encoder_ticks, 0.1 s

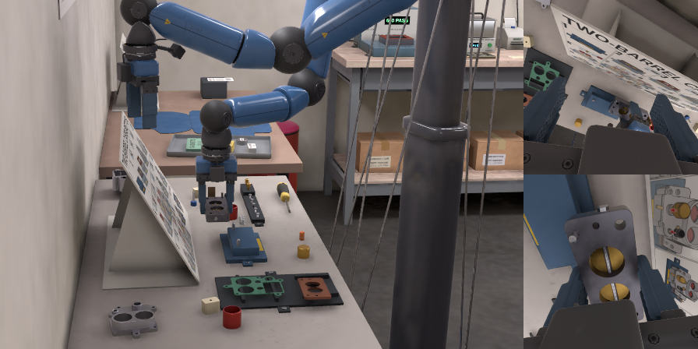R joints -21 7 85 0 -93 -51, 453 -70 85, -1 0 -100, 95 -31 -1, 54. L joints -18 50 62 0 -112 18, 661 27 346, 0 0 -100, 0 -100 0, 94. Torso joints 845. Base. Camera 1160 1648 746, -41 -86 -30, -90 43 2
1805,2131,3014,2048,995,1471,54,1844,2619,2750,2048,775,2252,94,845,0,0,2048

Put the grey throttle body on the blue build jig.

1796,2128,3018,2048,994,1481,44,1843,2618,2752,2048,774,2253,94,845,0,0,2048
